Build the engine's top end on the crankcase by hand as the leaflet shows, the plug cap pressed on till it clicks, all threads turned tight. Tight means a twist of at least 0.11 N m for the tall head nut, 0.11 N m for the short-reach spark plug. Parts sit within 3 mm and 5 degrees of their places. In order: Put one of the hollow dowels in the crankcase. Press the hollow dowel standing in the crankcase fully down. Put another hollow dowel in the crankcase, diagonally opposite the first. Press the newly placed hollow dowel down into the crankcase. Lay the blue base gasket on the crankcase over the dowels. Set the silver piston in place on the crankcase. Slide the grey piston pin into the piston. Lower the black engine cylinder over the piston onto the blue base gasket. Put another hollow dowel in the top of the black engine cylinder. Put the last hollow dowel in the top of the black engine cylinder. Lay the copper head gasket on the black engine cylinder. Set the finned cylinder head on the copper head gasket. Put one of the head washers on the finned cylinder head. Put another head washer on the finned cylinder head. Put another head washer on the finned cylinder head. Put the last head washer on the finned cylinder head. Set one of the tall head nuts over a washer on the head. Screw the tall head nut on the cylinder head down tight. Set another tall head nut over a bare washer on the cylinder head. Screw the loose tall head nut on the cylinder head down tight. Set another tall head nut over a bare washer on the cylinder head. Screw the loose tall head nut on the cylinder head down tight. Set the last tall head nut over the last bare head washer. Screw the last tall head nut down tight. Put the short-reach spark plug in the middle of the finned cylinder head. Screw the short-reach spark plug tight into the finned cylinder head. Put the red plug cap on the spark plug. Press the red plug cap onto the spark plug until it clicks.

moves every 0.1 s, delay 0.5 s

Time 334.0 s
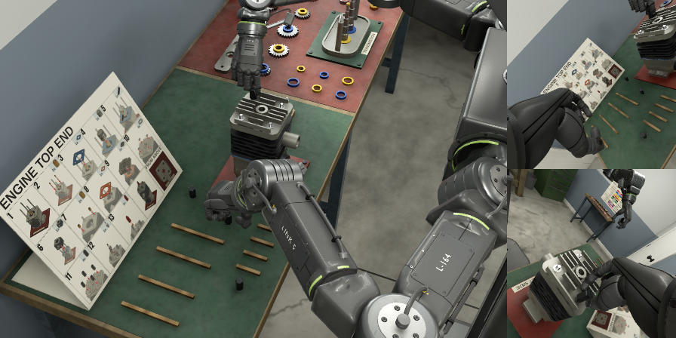C547 R504725520499600496487496401000t504530605i522545605m506538558r492535552l482534547e578680559 L495718423500600500579500439011t514477591i514444592m505464562r492466555l482467550e548675342

Rt509511496i496491496
Rt509511496
Rt508512496
Rt507513496
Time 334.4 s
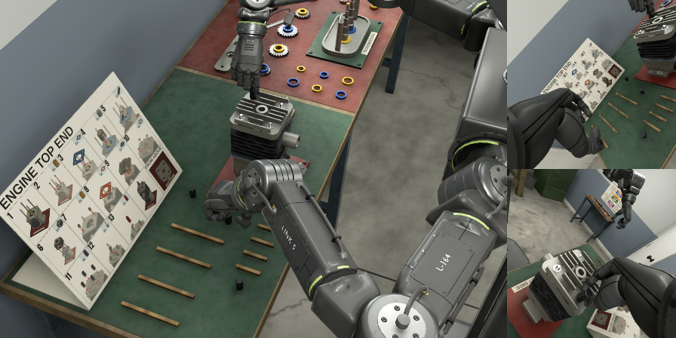C547 R504725520499600496487496401000t506529605i520545606m506538558r492535552l482534547e578680559 L495718423500600500579500439011t514477591i514444592m505464562r492466555l482467550e548675342

Rt503500500i499502500
Rt503497500i499505500
Rt502496500i499505500
Rt498497500i502503500
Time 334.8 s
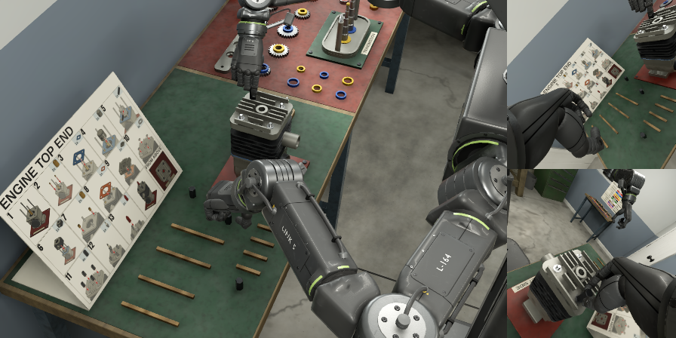C547 R504725520499600496487496401003t510527605i515548606m506538558r492535552l482534547e578680559 L495718423500600500579500439011t514477591i514444592m505464562r492466555l482467550e548675342

Rt492500500i506500500
Rt489504500i510497500
Rt490506500i509495500
Rt497507499i504494499
